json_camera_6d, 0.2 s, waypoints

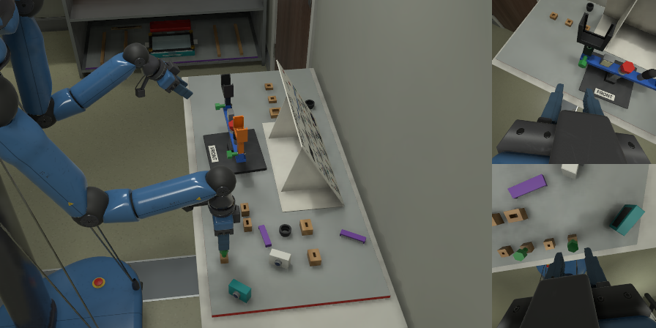R -62 203 1572, 0 72 69, 14 69 -72, 37. L -196 -239 1877, 56 35 75, 41 67 -62, 38. Base. Camera 1348, 0 -72 -70
{"right": {"position": [-0.062, 0.203, 1.572], "rotation": [0.991, -0.091, 0.101, 0.135, 0.686, -0.715], "gripper": 0.037}, "left": {"position": [-0.196, -0.239, 1.877], "rotation": [0.720, -0.653, -0.236, 0.409, 0.673, -0.616], "gripper": 0.038}, "base": [0.000, 0.000, 0.000]}

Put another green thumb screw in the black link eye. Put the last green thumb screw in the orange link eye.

{"right": {"position": [-0.062, 0.202, 1.573], "rotation": [0.991, -0.091, 0.101, 0.136, 0.686, -0.715], "gripper": 0.037}, "left": {"position": [-0.179, -0.191, 1.843], "rotation": [0.820, -0.497, -0.286, 0.236, 0.747, -0.622], "gripper": 0.038}, "base": [0.000, 0.000, 0.000]}
